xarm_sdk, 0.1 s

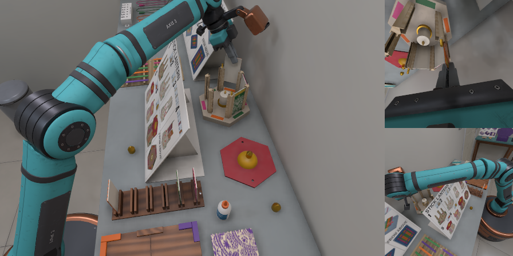R 379 869 189, 52 1 -85, -1 100 0, 3. Base. Camera 523 168 700, -25 56 -79, 92 39 -2
arm.set_servo_cartesian([378.9, 869.1, 189.0, 180.0, 31.7, -179.5])
arm.set_gripper_position(22)
base.move(0.0, 0.0, 0.0)

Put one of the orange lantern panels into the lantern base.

arm.set_servo_cartesian([377.9, 868.3, 147.1, 180.0, 31.6, -179.4])
arm.set_gripper_position(0)
base.move(0.0, -0.1, 0.0)
